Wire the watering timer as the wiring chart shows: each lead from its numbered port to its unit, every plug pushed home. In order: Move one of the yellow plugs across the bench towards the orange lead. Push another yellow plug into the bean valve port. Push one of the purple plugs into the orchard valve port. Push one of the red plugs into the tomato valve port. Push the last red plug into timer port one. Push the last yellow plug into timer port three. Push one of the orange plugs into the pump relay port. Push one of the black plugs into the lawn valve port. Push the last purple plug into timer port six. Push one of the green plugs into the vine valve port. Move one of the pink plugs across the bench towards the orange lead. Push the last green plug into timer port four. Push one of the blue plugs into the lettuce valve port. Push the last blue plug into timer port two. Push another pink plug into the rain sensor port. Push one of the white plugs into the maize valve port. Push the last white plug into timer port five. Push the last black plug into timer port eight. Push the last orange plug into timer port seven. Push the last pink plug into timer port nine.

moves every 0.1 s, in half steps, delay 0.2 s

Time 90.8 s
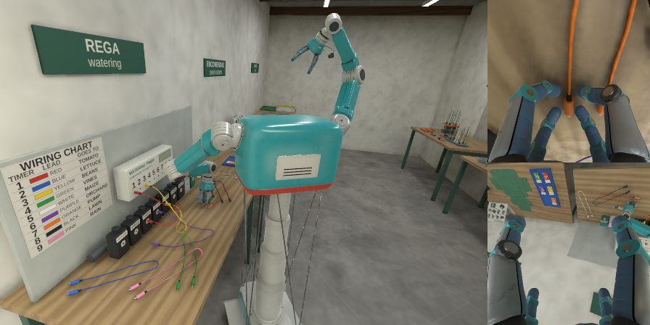C521 R575489587458577548415485449126t500427623i572500623m500572623r428500623e642503581 L449689566491597478592517535029t500520623i521500623m500478623r481500623e425617516

R498496499 L499504497t500496500i496500500m500504500r506500499
L499506497t500496501i496500501m500504501r505500500
Lt500497501i497500501m500504501r504500501
Lt500497501i497500501r502500500
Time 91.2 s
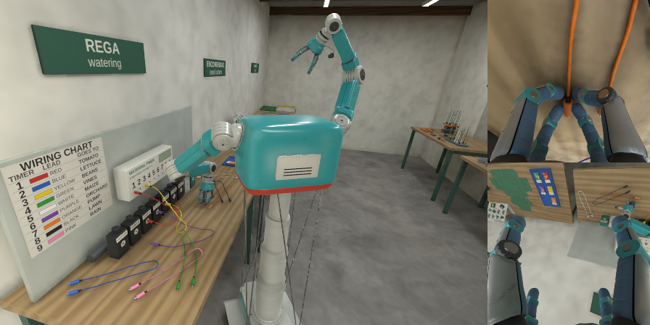C521 R575489587458577548415485449126t500427623i572500623m500572623r428500623e641503581 L449690566491597478592517535019t500514622i516500622m500482623r487500623e425617516

Lt500496500i496500500m500500499r499500499
Lt500496500i501500500
Lt500496500
Lt500493496i489500494m500515493r514500493
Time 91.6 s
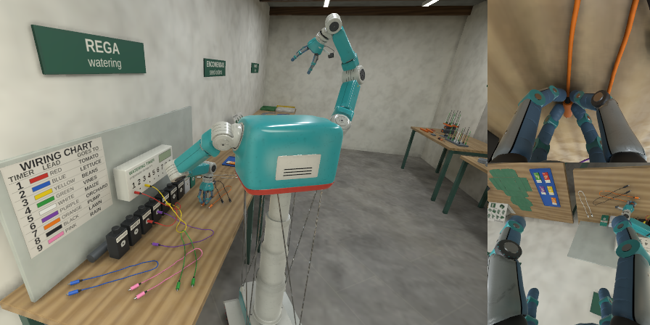C521 R575489587458577548415485449126t500427623i572500623m500572623r428500623e641503581 L449690566491597478592517535014t500510623i513500623m500482623r486500623e425617516

Lt500486490i476500486m500527485r526500485
L499502494t500480484i468500476m500534476r532500476
hold
Lt500483487r532500475
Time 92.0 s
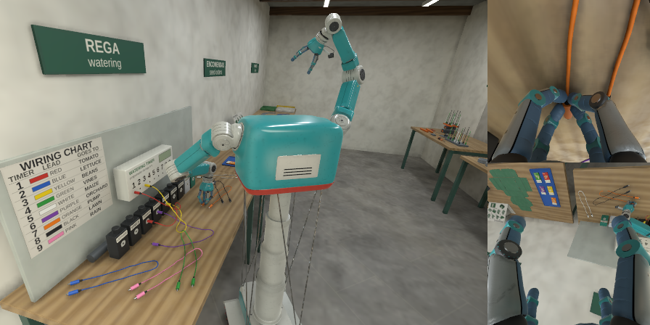C521 R575489587458577548415485449126t500427623i572500623m500572623r428500623e641503581 L449690566491597478592517535008t500506621i511500621m500484623r488500622e425617516

Li471500478
hold
hold
L499480497
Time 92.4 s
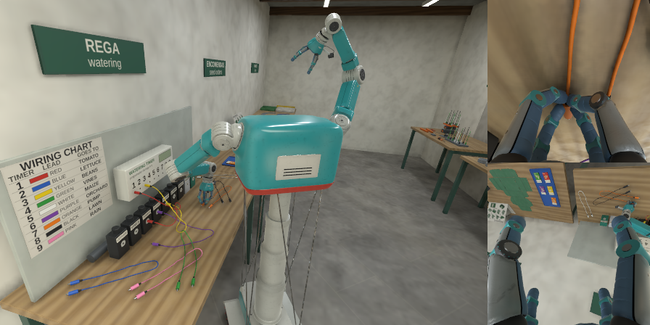C521 R575489587458577548415485449126t500427623i572500623m500572623r428500623e641503581 L449690566490597478592517535008t500505620i511500621m500484623r489500623e425617516

L499456502
L497432522t500486490i475500481m500530479r529500478
L497422541500504500500t500490494i480500487m500525485r524500484
L500438565501520498500
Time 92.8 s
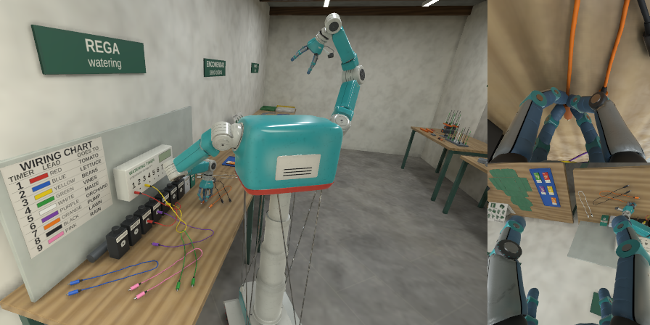C521 R575489587458577548415485449126t500427623i572500623m500572623r428500623e641503581 L449682568491597478592517535006t500504620i510500621m500485623r488500623e423615517

L504460582505538496500
L507480576505554496500m500525484
L507490562505564496500
L506494552505568496500
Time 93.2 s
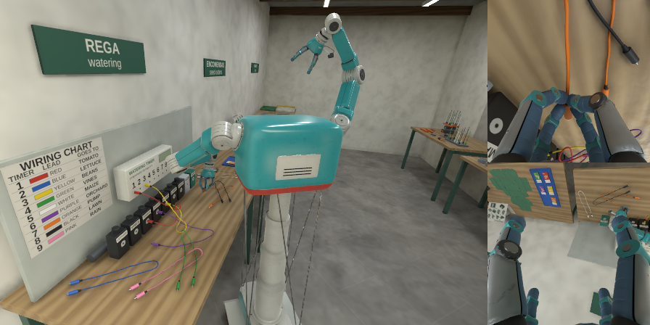C521 R575489587458577548415485449126t500427623i572500623m500572623r428500623e641503581 L449673585487598484599514505007t500505620i510500621m500485623r488500623e425610528

L504494548506570499500e505478532
L504496545504570501500e505476532
L502496544503570502500t500488492i478500485m500527483r526500482
L500496548502570504500t500489492i479500486m500525484r525500483
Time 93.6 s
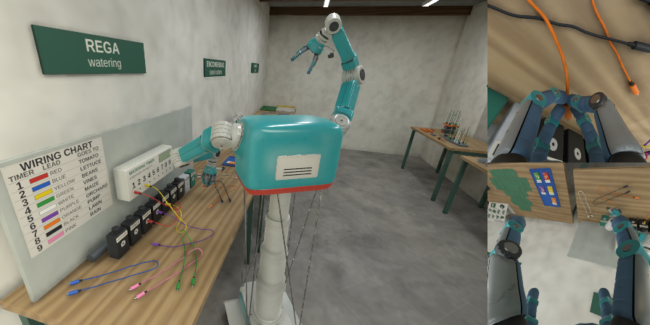C521 R575489587458577548415485449126t500427623i572500623m500572623r428500623e641503581 L450673594482598493591514462007t500505620i510500621m500485623r488500623e427606536

L493496551501568506500
L482500557500560507500t500489493
L469504561500550507500
L452508555499530504500
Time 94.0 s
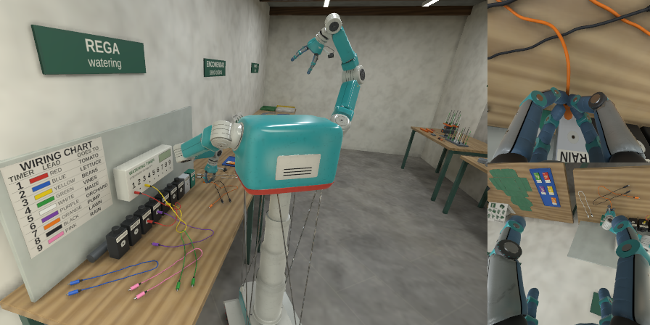C521 R575489587458577548415485449126t500427623i572500623m500572623r428500623e641503581 L447674608477597504558517420007t500505620i510500621m500485623r488500623e430602542

L443512544
L445512529
L459506516t500488492i478500485m500527483r526500482
L477500506t500489492i479500486m500526484r525500483
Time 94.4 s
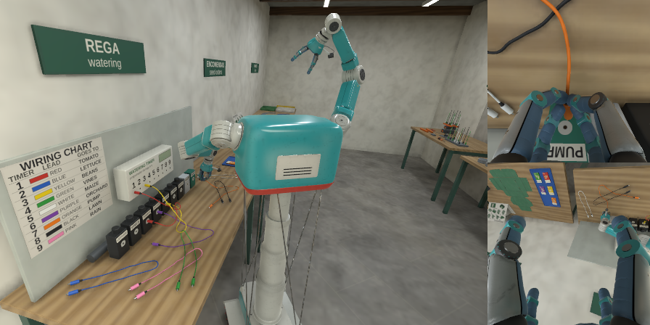C521 R575489587458577548415485449126t500427623i572500623m500572623r428500623e641503581 L435677616477597505551517416007t500505620i510500621m500485623r488500623e434601547

hold
hold
hold
L493496500499500494500
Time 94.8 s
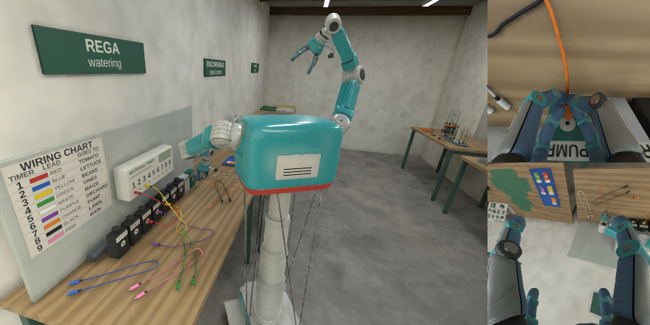C521 R575489587458577548415485449126t500427623i572500623m500572623r428500623e641503581 L434677617477597505551517416007t500505620i510500621m500485623r488500623e434601548

L486494503498500489500
L485492505
L486494503
L487496501
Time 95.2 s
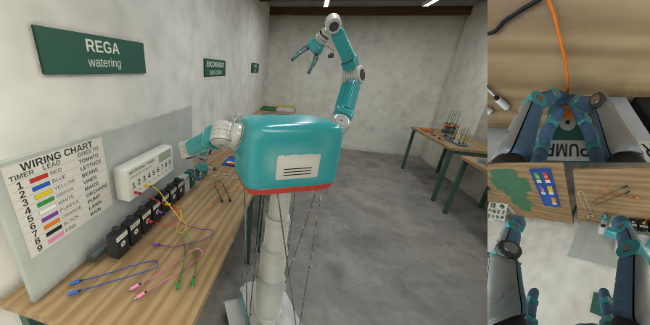C521 R575489587458577548415485449126t500427623i572500623m500572623r428500623e641503581 L431677618481598504552513415007t500505620i510500621m500485623r488500623e434600548

L487496501500500500500
L484496502t500488492i478500485m500527483r526500482
L481496504t500486490i475500482m500530479r529500479
L479496503t500484488i472500479m500533476r532500476
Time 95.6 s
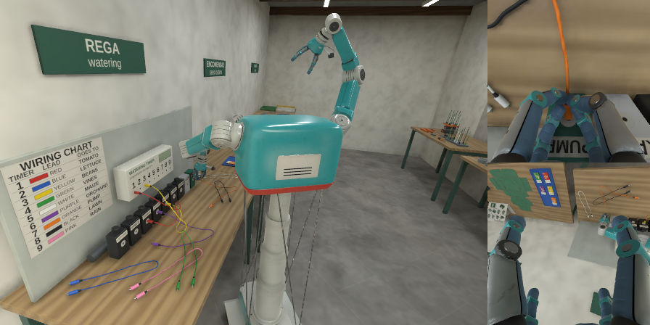C521 R576489587458577548415485449126t500427623i572500623m500572623r428500623e641503581 L430677618482598504551513415007t500505620i510500621m500485623r488500623e434600548

L477496502t500483487i471500478m500534475r533500474
L479498503
L484498502i472500478
L491496499
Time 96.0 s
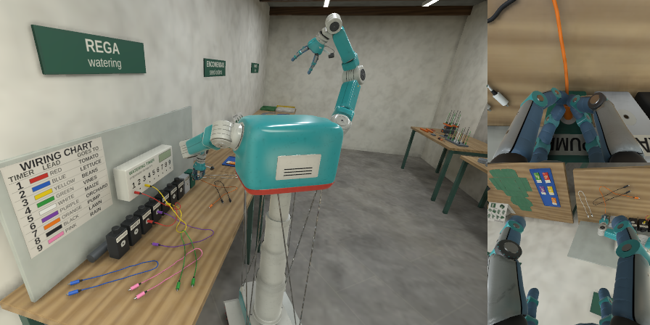C521 R576489587457577548415485449126t500427623i572500623m500572623r428500623e641503581 L429677618483598504551512415006t500504620i509500621m500485623r488500623e434600549

L497498498m500534474
L501498498
hold
hold
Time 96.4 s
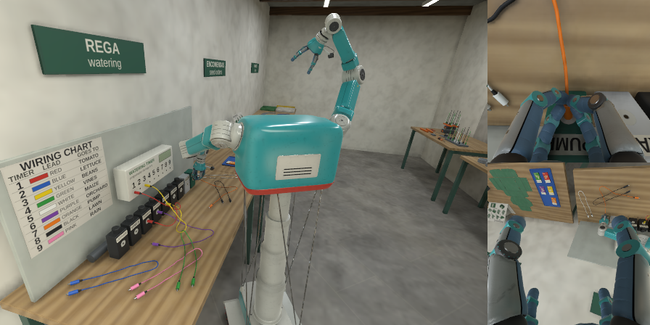C521 R575489587458577548415485449126t500427623i572500623m500572623r428500623e641503581 L429677618482598504552513415006t500504620i509500621m500485623r488500623e434600548

hold
hold
L502498497
hold
hold
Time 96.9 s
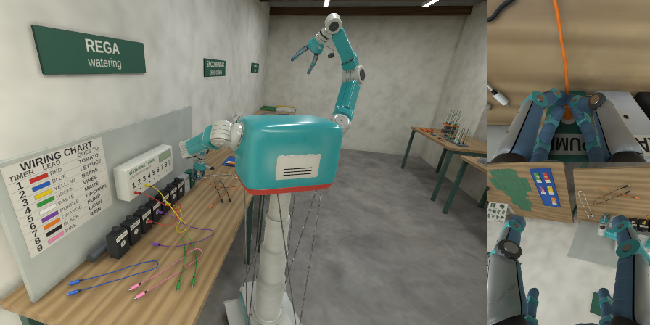C521 R575489587458577548415485449126t500427623i572500623m500572623r428500623e641503581 L429677618481598504551514415006t500504620i509500621m500485623r488500623e434600548

hold
hold
Lt500486489i475500481m500531477r530500476
Lt500500497i490500493m500516489r514500489
Lt500514501i512500501m500494498r491500498
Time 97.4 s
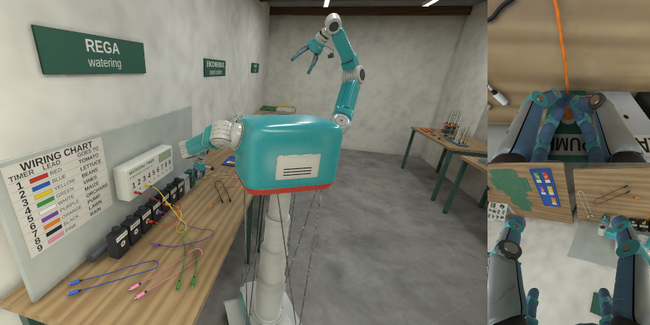C521 R575489587458577548415485449126t500427623i572500623m500572623r428500623e641503581 L429677618481598504551514415006t500504620i509500621m500485623r488500623e434600548

Lt500524503i522500503m500484500r481500500
Lt500525504i526500504m500482501r479500501
Li517500502r485500501
Li507500500r494500500
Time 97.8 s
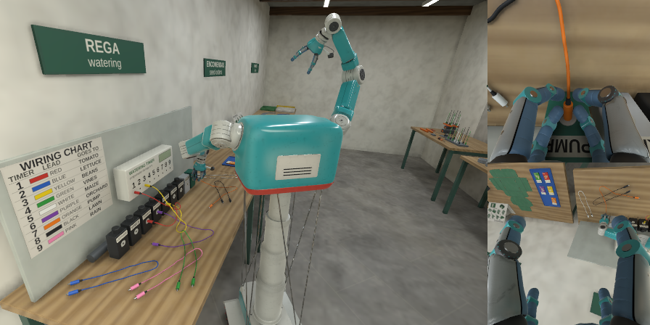C521 R575489587458577548415485449126t500427623i572500623m500572623r428500623e641503581 L429677618482598504551513415037t500525623i525500623m500474623r474500623e434600548

Lt500501500i501500500m500495500r499500500
hold
L496494499
L498484499
L502466497m500497500
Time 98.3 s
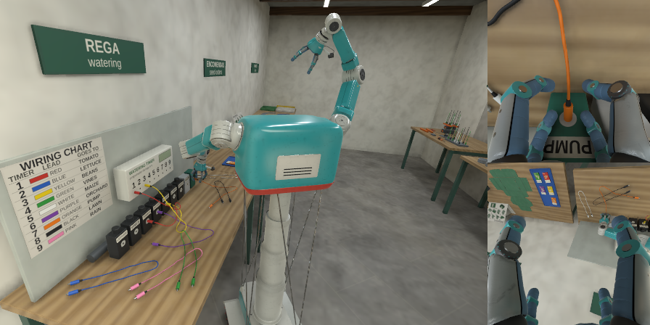C521 R575489587458577548415485449126t500427623i572500623m500572623r428500623e641503581 L430677618481598504551513415049t500531623i532500623m500468623r468500623e434600548

L508444496e474472495
L515422491m500501500e467462492
L529410481m500502500
L549412462m500503500
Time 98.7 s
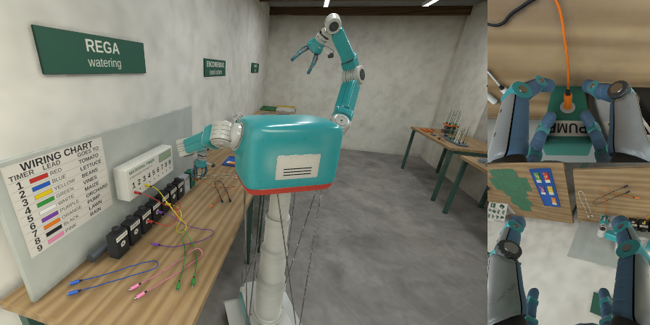C521 R575489587458577548415485449126t500427623i572500623m500572623r428500623e641503581 L432664617481598504552514415051t500531623i532500623m500467623r468500623e429595547

L567440448498496496500
L582490441494486491500
L588528438489478488500
L587544440485472486500
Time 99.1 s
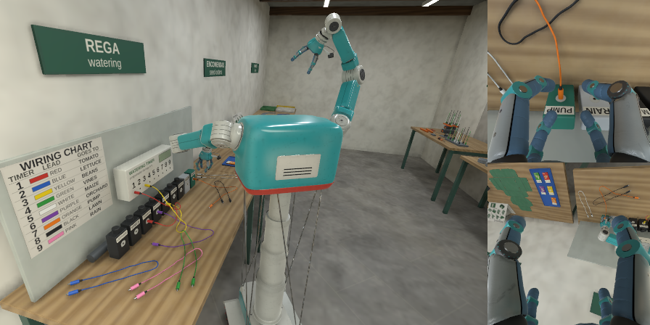C521 R575489587458577548415485449126t500427623i572500623m500572623r428500623e641503581 L445655608484599502556511418049t500531623i532500623m500469623r469500623e424593542

L584548445484470487500
L583548447483468486500e528542501
L581544446483468486500
L577538448483470489500
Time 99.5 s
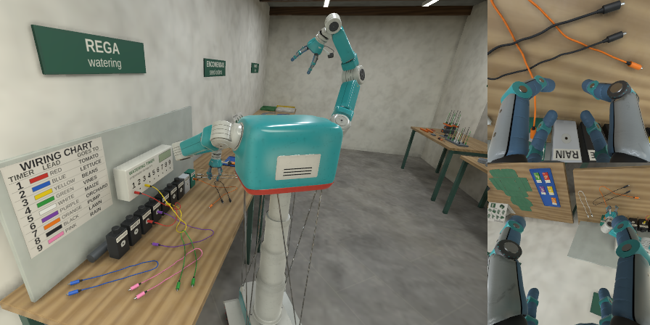C521 R575489587458577548415485449126t500427623i572500623m500572623r428500623e641503581 L464666595495599489573496432049t500531623i532500623m500469623r469500623e429602541

L572534452484474492500
L563528458487480494500
L551526466493486496500
L534526477497492498500
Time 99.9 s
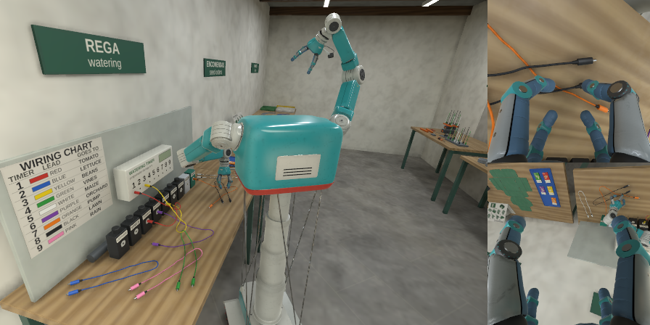C521 R575489587458577548415485449126t500427623i572500623m500572623r428500623e641503581 L479674585504597478584484448049t500531623i532500623m500469623r469500623e435611540

L519520486
L507508493
hold
hold
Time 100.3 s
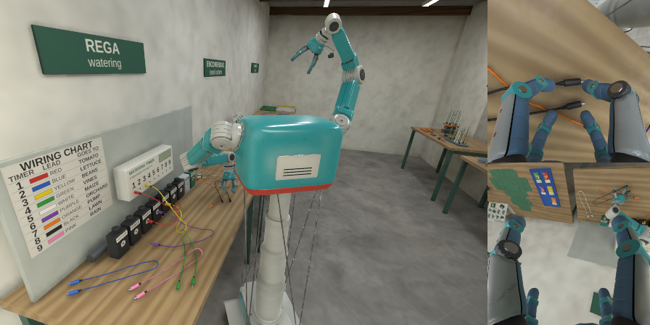C521 R575489587458577548415485449126t500427623i572500623m500572623r428500623e641503581 L484679582506597476586483451049t500531623i532500623m500469623r469500623e437614539

hold
hold
hold
L500496500
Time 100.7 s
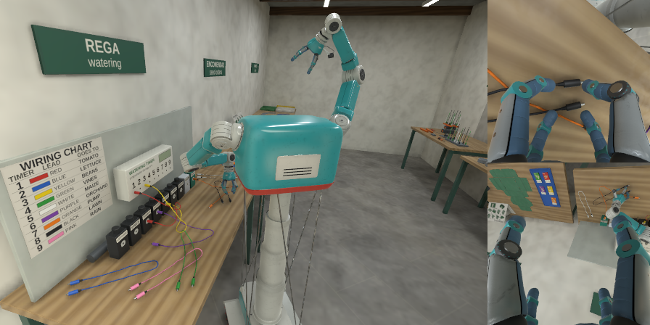C521 R575489587458577548415485449126t500427623i572500623m500572623r428500623e641503581 L484679582506597477586483451049t500531623i532500623m500469623r469500623e437614539

hold
L500496500
hold
hold
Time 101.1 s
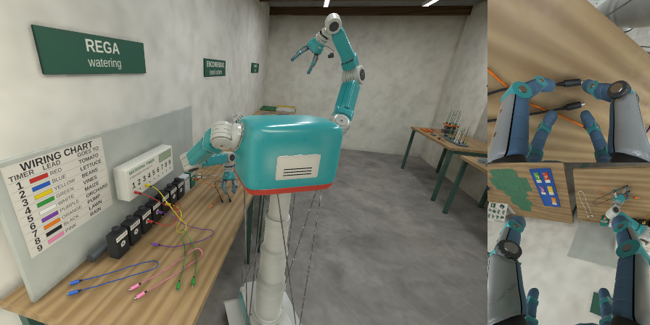C521 R575489587458577548415485449126t500427623i572500623m500572623r428500623e641503581 L484679582506597477586483451049t500531623i532500623m500469623r469500623e437614539

L501506498500502500500t500495500i495500500m500505500r504500500
L501526498500504500500
L502538497500504500500t500495500i495500500m500505500r504500500
L502538497500504500500t500495500i494500500m500505500r504500500
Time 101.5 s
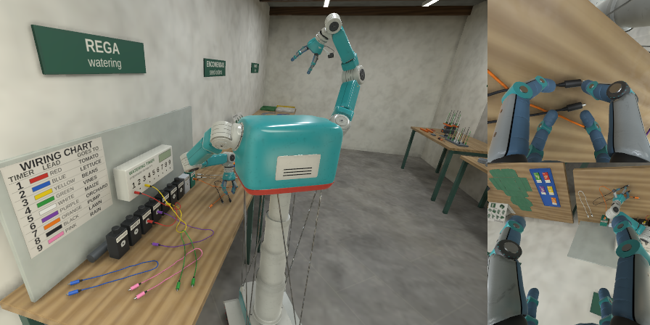C521 R575489587458577548415485449126t500427623i572500623m500572623r428500623e641503581 L484683582506597476585483450041t500527623i528500623m500473623r471500623e438615539

L501530498t500495500i495500500m500505500r504500500
L501520498t500495500i494500500m500505500r504500500
L501512498t500495500i494500500m500505500r504500500
L500506500t500495500i494500500m500505500r504500500
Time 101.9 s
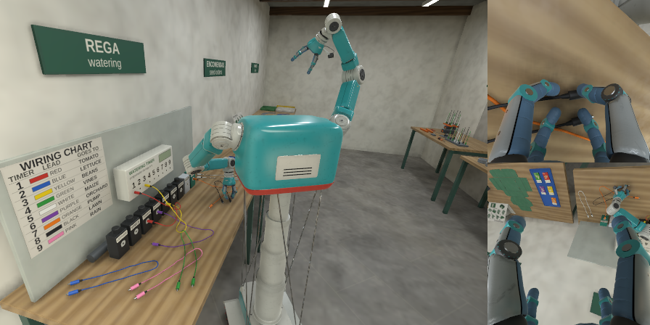C521 R575489587458577548415485449126t500427623i572500623m500572623r428500623e641503581 L485689582505597476584483449031t500522623i523500623m500477623r475500623e441618539

Lt500495500i494500500m500505500r504500500
L499502497t500495500i495500500m500505500r504500500
L499502497t500495500i495500500m500505500r504500500
L499502497t500495500i495500500m500504500r504500500
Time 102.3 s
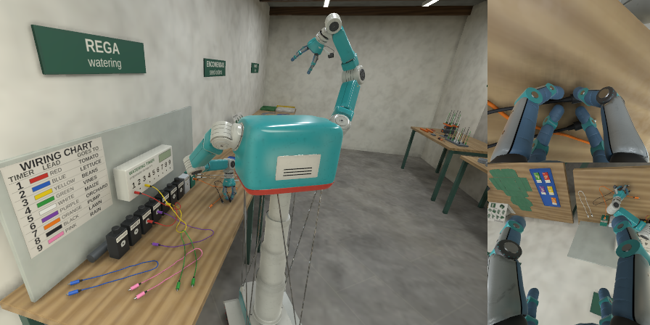C521 R575489587458577548415485449126t500427623i572500623m500572623r428500623e641503581 L485690582505597476584483448019t500515623i516500623m500483623r480500623e441618539

L499502497t500495500i495500500m500504500r504500500
Lt500501500i495500500m500504500r505500500
L501502496i495500500m500500501r499500500
L501504496t500499499i499500500r501500500
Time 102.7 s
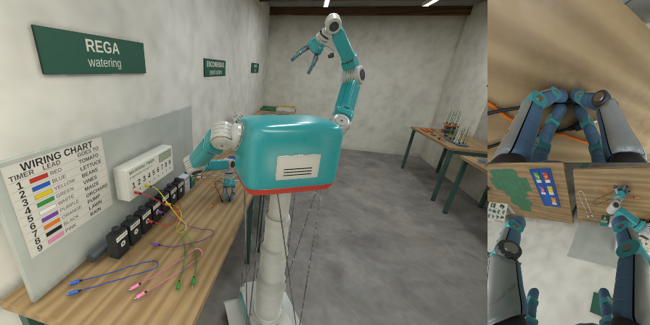C521 R575489587458577548415485449126t500427623i572500623m500572623r428500623e641503581 L484690582505597476584483448012t500512624i510500623m500487623r483500623e441618539

Lt500489495i488500493m500511494r513500494
Lt500480489i477500483m500523485r526500485
Lt500477485i471500476m500529478r531500478
Lt500478485m500529478r532500477
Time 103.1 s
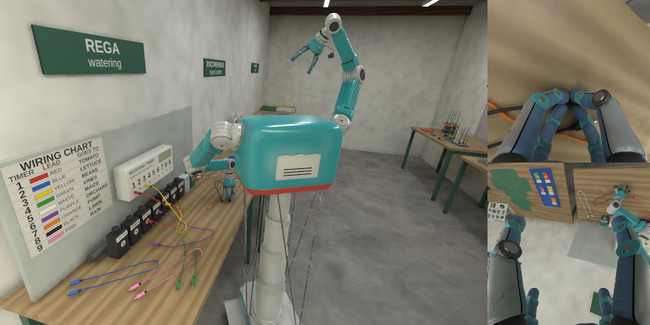C521 R575489587458577548415485449126t500427623i572500623m500572623r428500623e641503581 L484690582505597476584483448008t500510623i507500622m500489622r484500623e442618539

Lt500478485i473500477m500530477r532500476
hold
Lr532500476
L499492494
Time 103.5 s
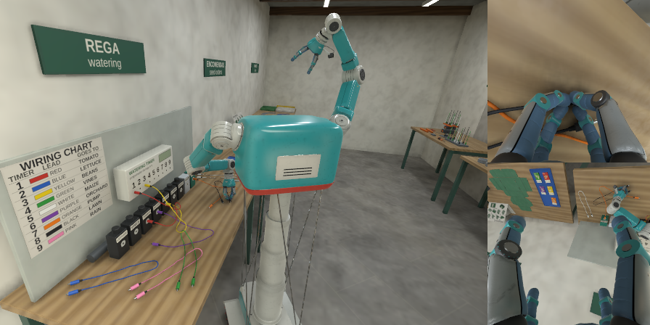C521 R575489587458577548415485449126t500427623i572500623m500572623r428500623e641503581 L484690582505597476584483448007t500510622i505500621m500490622r484500623e442618539

L494472494
L482448491501502498500t500479486i476500480m500527480r530500479
L460434484503506499500t500484490i482500486m500521486r524500485
L443436474504520498500
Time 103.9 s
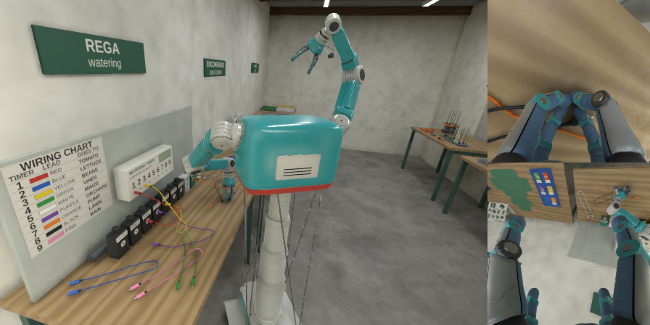C521 R575489587458577548415485449126t500427623i572500623m500572623r428500623e641503581 L483685581506597476584483448006t500510622i505500621m500490621r484500623e438616538

L433448468507540497500
L433460468509556497500
L442472469511566498500
L450480470511570498500
